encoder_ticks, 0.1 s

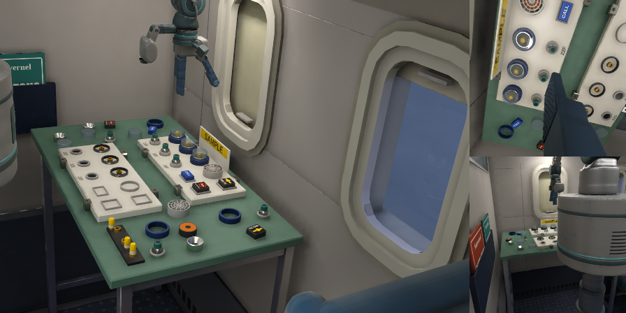R joints 0 47 93 0 39 -90, 626 -2 252, 0 0 -100, -100 0 0, 90. Torso joints 374. Base. Camera -18 -1403 755, 47 78 -41, 88 -47 9
2050,2585,3111,2050,2496,1023,90,374,0,0,2048

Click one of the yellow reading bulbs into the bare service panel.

2050,2586,3111,2050,2496,1023,90,349,0,0,2048
